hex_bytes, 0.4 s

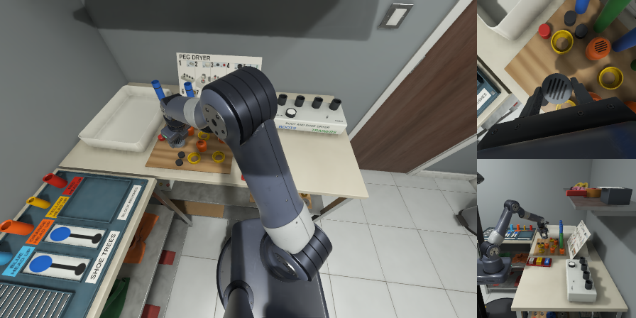R -264 548 467, -29 94 19, 56 0 83, 57. Base. Head 0 56. Camera 643, 0 83 56, 100 0 0

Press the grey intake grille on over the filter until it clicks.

63FB3566F6D980BB52913800800800800800
